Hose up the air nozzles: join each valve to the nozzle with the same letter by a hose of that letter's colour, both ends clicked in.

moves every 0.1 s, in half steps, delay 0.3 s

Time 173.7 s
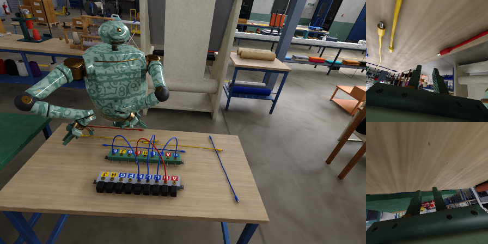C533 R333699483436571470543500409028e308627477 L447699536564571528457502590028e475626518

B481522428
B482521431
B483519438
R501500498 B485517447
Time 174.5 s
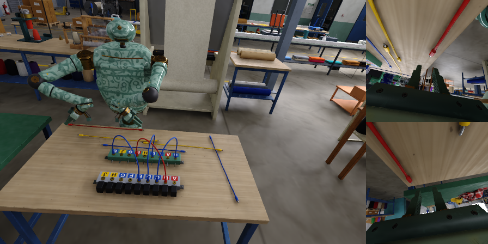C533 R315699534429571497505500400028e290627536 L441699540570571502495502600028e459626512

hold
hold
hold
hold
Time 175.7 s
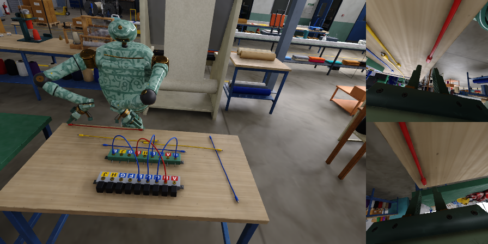C533 R313706539429570496505500400028e290632542 L440707541571571501499500600028e458633514

R500512500 L500512500e505516506
L500506500500500500500
hold
R499504502500500497472 L500504500500500500472
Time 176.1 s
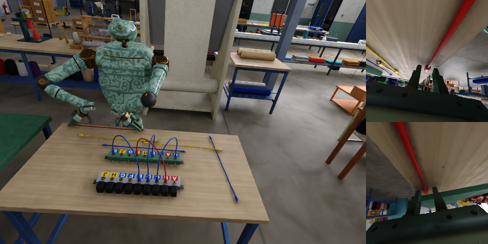C533 R313711539429570495506500400028e291635542 L440711541571571501499500600028e459636515

hold
hold
hold
hold
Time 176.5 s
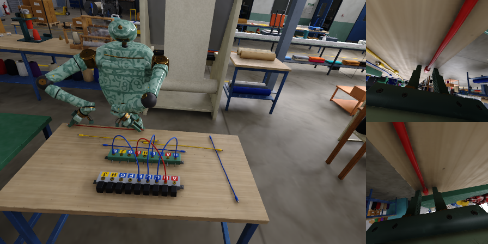C533 R313711540429571496507500400012e291635543 L440712541571570501499499600012e458637516

hold
R502498494494506495500 L502480494494498508500
R504492491489512492500 L503452492492494517500
R512482491482518487500 L506422489490492523500e554434471
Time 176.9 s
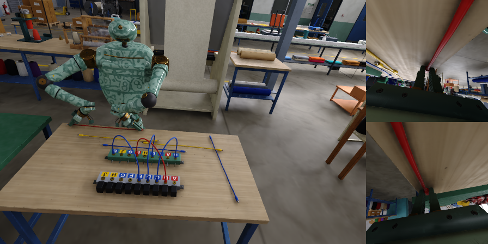C533 R313711540429571496506501400011e291635543 L440712541571570502499499600011e458637516

R524474491477524480500 L510400483490488527500e570420473
R538470486476526479500 L518394473487486530500e587412480
R550470477474528478500 L523396460487486530500e600412493
R562472471472528477500 L526402449487486530500e614424508
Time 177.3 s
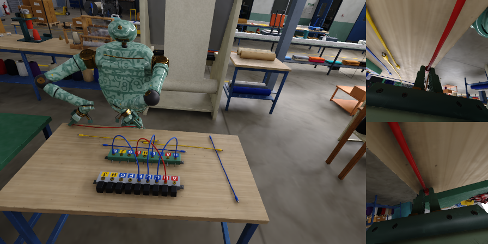C533 R315709538435576496495490401011e288632545 L440699539560580500494505600011e470624510

R573472470472528477500 L529406442486486532500e621440526
R584470465471530476500 L532414431485486534500
R592470461471530476500 L530422423485486534500
R600472457471532476500 L529432414486488532500
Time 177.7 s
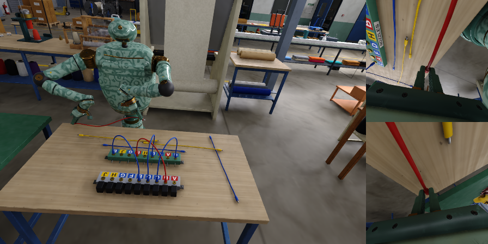C533 R327703533447584492472473408011e290630540 L445677529539592497481512597011e494607512

R604474455469532474500 L527440410486488532500
R606474452469530474500 L524450405485486534500e564522551
R607476451470530473500 L519460402483486532500
R608478446470530473500 L513474400484488531500
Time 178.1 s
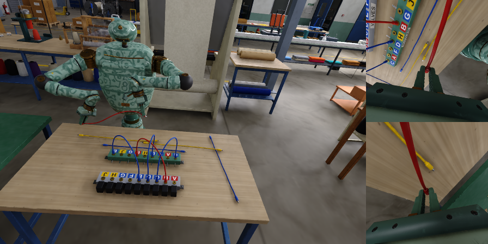C533 R348696524460590483445461426011e302630528 L451661512516598490468515593011e517604523

R604480448471530476500e577506460 L506482399486488529500
R586484455476526479500 L501492416488490526500
R562490467482518484500 L497498438490492520500
R532494484489510492500 L495500466494496511500
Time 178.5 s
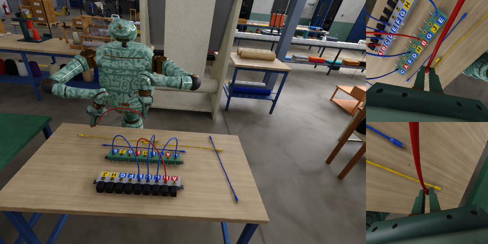C533 R371691512471591470423460450011e319630518 L454654490493598480455515588011e524610530

R508498496 L494500491
R500500500
hold
hold
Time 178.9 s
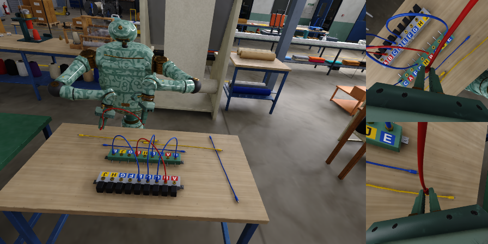C533 R383689507476590463414462465011e326630515 L454653479483595474449514585011e524613530

B501503502
B505511509
B510523519
B515535528
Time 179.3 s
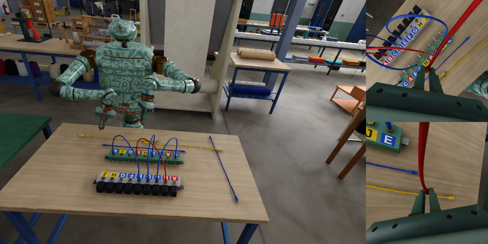C533 R383689506476590463415462464011e326630515 L454653479483595474449514585011e525614530

B519544535
B521550540
B522552542
B521552542
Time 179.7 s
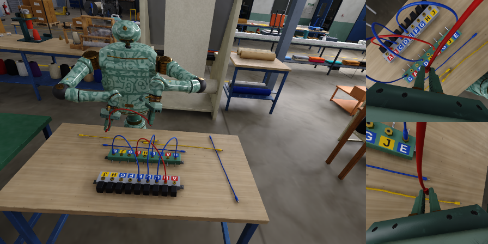C533 R400690500478590461417462459011e347630502 L473653477485595473443514581011e544613534

B520549539
B518542534
B514533526
L494498501 B509521517
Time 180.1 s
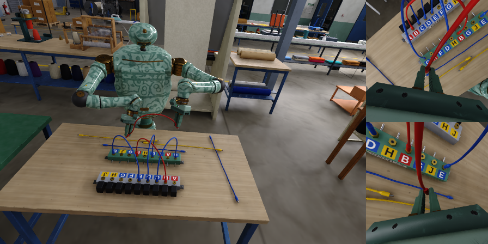C533 R436690491483590459423462449011e383630487 L511653477488595471434514573011e574614543

B504509508
hold
hold
hold
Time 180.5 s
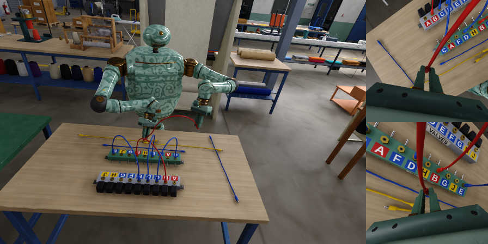C533 R457689488486590458427462443011e399630481 L533653480490595470428514568011e587614548

hold
hold
R525494494496506492500 L500502477496496505500
R551490486491512486500 L501508448492492511500
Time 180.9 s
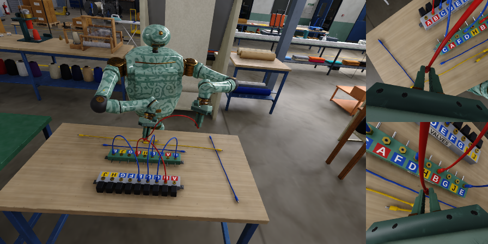C533 R456690488486590458427462443011e399630481 L532653480490595470429514569011e586614548

R577492478484520478500 L502520421487490518500
R593492472480526473500 L496530405482490521500
R590494470480528470500 L486538399480490523500
R581496468480526470500 L474544401482490521500
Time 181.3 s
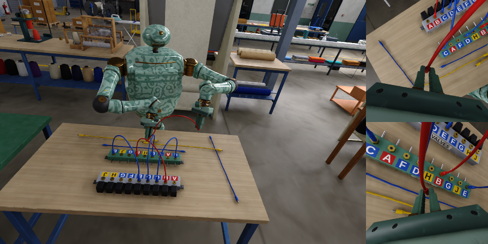C533 R463688486490588454421465450011e406630481 L532655472486593467425512565011e584617545

R568498469480524473500 L465552406481490518500
R560500470484522475500 L459558412482490517500
R550504470484520478500 L453560420485492516500
R538506469486520479500 L448562426486494515500
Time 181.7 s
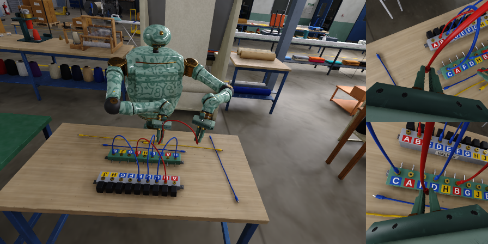C533 R482688479496582443406477473011e419633484 L528663450474585454419507558011e575628537

R529508472487518480500 L443566432486494512500
R520508473488516483500 L440566440489494512500
R511506478490512487500 L446560452491496508500
R505506484493508490500 L456548465494496505500
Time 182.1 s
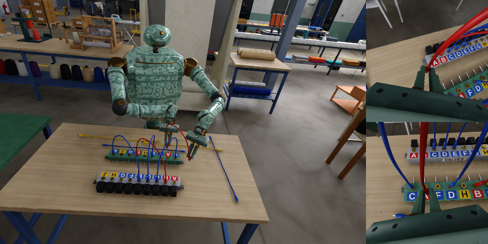C533 R493689471499575434401492492011e425636487 L516679431467576444415502553011e560638530

R502504491495504494500 L470536480495498504500
R501504496497504498500 L480524490
L491512496
R500498500500500500500
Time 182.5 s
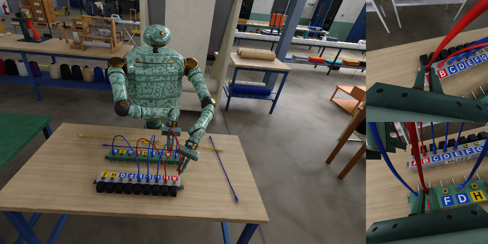C533 R495691467500571430400499499011e426638488 L507689423465571440414500551011e547642525

hold
hold
L499498502
hold
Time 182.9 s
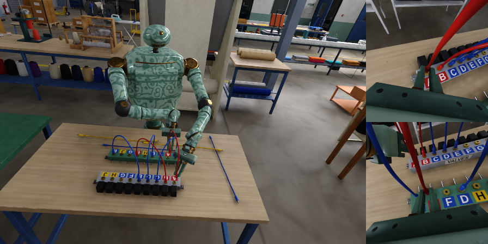C533 R495691467499571429400500501011e427638489 L506692422464571439414500551011e546643524

hold
R491510498 L491508498
R484522498 L485518496
R486524499 L487520498
R493520500 L496518499
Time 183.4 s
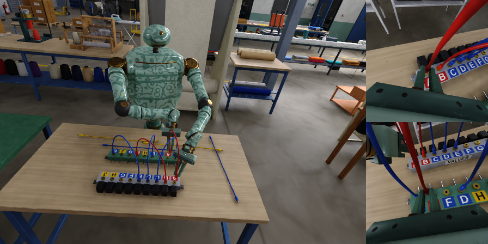C533 R494693466499571429400500501011e426639489 L504693422464571439414500551011e545643524

R499516502 L500514500
R500510500 L500510503
R500508500 L500508503
R499508502 L499508502
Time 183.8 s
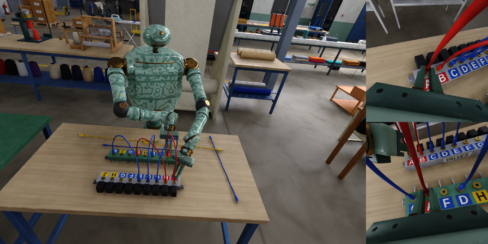C533 R493697466499571429400500501011e425641489 L503697421464571439414500551011e541644523

R500510503 L500508500
R499510502 L500510500
R497508500
hold
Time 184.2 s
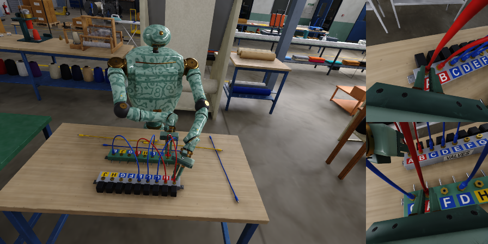C533 R493698466500570429400500500011e425641490 L504698421464571439414500551011e541645524

hold
R497516500 L497514500
R497524500 L499524502
R497528500 L499526502
R497532500 L499532502
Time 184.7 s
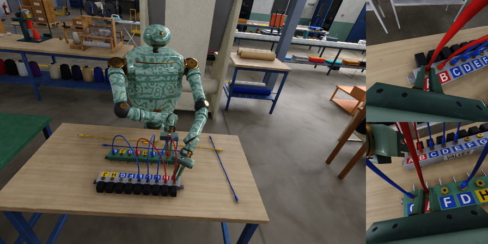C533 R493699466500570429400500500011e425642490 L504699421464570439414500551011e540645524

R497532500 L499534502
R497530500 L497530500
hold
hold
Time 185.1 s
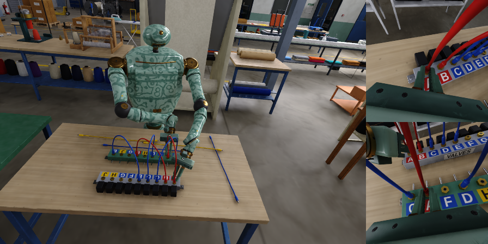C533 R493701466500568427400500501011e426643491 L504701421464569437414501550011e539646524

hold
R497516500 L497518500
R497506500 L497506500
R497500500 L497498500
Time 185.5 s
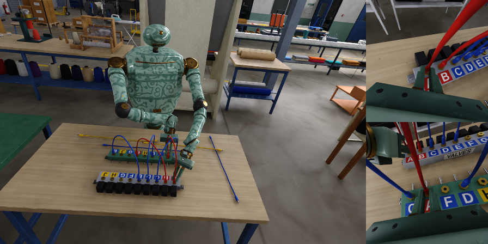C533 R493701466500568426400500501011e426644491 L504701421464568437413501550011e539646524

R497496500 L497494500
hold
R497494500
Re502490497
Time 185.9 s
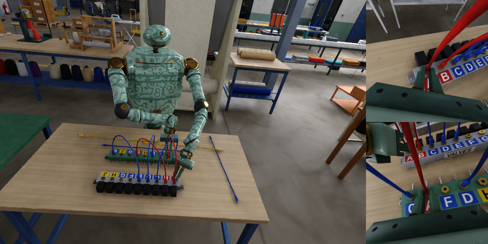C533 R493701466500571429400500500011e425643491 L504701421464571439414500551011e540646524

hold
hold
R499498502500500500500 L499498502500500500500
hold
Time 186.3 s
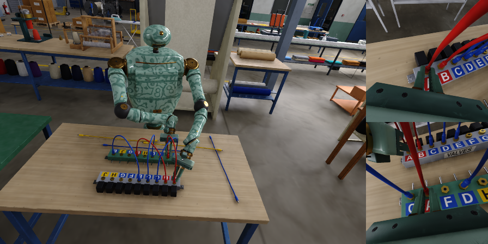C533 R493701466500571430400500500011e425642490 L504701421465571439414500551011e539645524

hold
hold
hold
hold
hold
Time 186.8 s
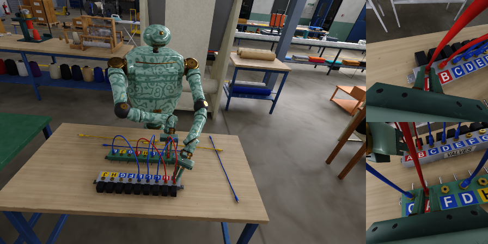C533 R493701466500571430400500500011e425642490 L504701421465571439414500551011e539645523

hold
R499498502500500500517 L499498502500500500517
hold
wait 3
R500492507 L505492506
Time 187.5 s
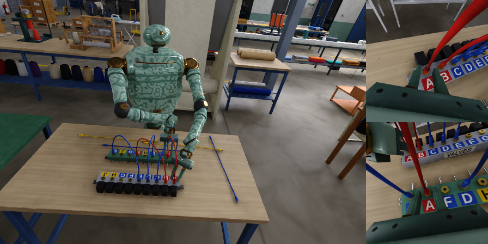C533 R493701466500571430400500500028e425642490 L503701421465571439414500551028e539645523

R498480519 L508478516499500502500
R495470526502498504500 L514466525501502498500
R491466528507492508500 L520458533503504492500
R470468527515484516500 L535452546509508484500
R440472530524476525500e452470471 L554452565516514475500
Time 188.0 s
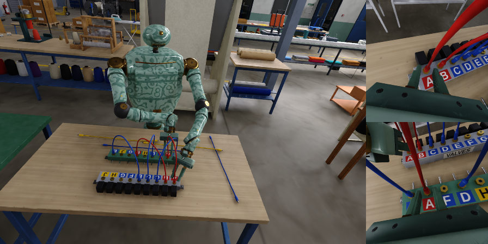C533 R492698469500571430400500500028e425642490 L505698424464571439414500551028e545646526

R418480533528472529500 L561460578518518469500
R402488534532472531500 L560470583521520466500
R393494532533472532500 L556478582522520464500
R388496529532470531500 L549484582524522465500
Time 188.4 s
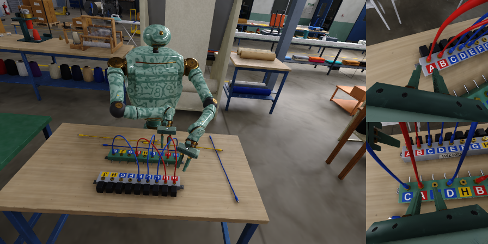C533 R483692475499580440402487484028e414637485 L514688435471580448419508557028e561640531

R387500527530470533500 L540490580525522464500
R386502525532472534500 L532492577523520462500
R386506525533472532500 L522496574523520462500
R386508522533470532500 L512500571525522464500
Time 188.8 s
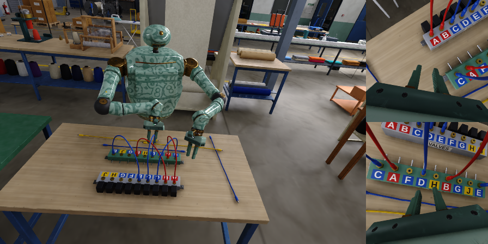C533 R457690483489592461416471455028e395631482 L526683455490594467434519573028e570633535

R386508519532470534500e426488519 L504502568525522464500
R387508517532470534500e430492523 L496506565523520462500
R391510515530470533500 L489510562524520461500
R395514513530470533500 L481512556524522461500
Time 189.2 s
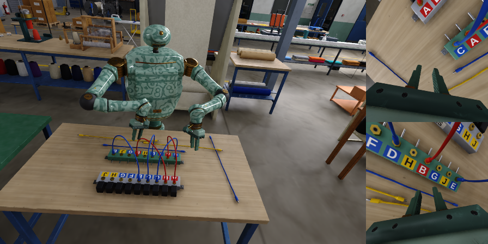C533 R432691488474594480437467430028e377627485 L530683471513598482453522585028e572628534

R400514510533470532500 L473516550523522462500
R404514508533470532500 L468520546523520462500
R411514508530470533500 L464526541523520462500
R421516506530470533500 L461534536523520462500
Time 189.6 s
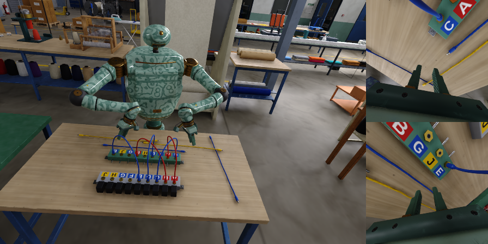C533 R412694490458590492459473413028e365626490 L527686482535593493470519594028e565624527

R439516504528474529500 L467538528520518467500
R459514502522478524500 L474538518515516474500
R479510502516482519500 L484534511512512481500
R490506503510488513500 L492528507510508487500
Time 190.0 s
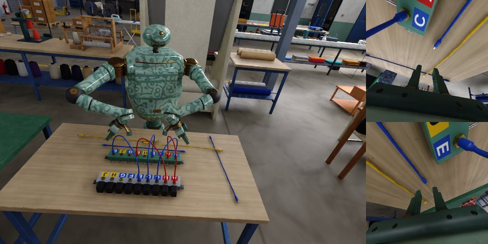C533 R394697492439579500485489402028e362626492 L519692491560580500489508599028e547624517

R496502502505494506500e506508499 L498518503505504494500
hold
R502500501 L499500502500500500500
R502500501500500500500
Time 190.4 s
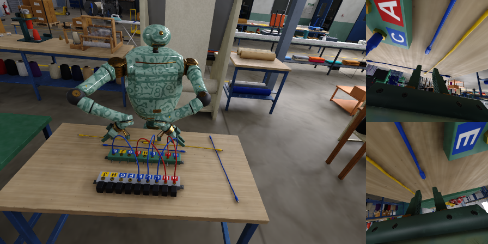C533 R390699492429571501498499400028e365627491 L516700493570571501498500600028e539628515

hold
R502510501 L500510497500504500500
R505526504 L499526492501512498500
R505536504 L497536490501514498500
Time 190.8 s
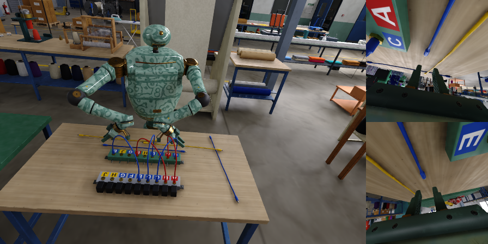C533 R390699492429571501498500400028e365628491 L516700493570571501498500600028e538628515

R505538504501500498500 L498538493500510500500
R503534502 L498532496500506500500
R502528501 L498526499
R499520502500500500500 L499520502
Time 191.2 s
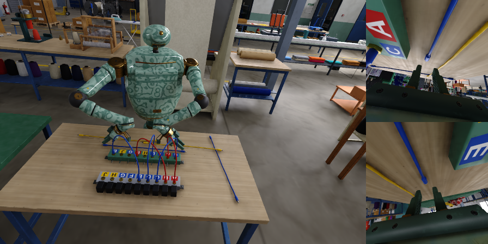C533 R391705493429570501498500400028e367633492 L516706491571571496505500600028e537635518

R500514500 L499514502
R502508501 L500508500
hold
hold
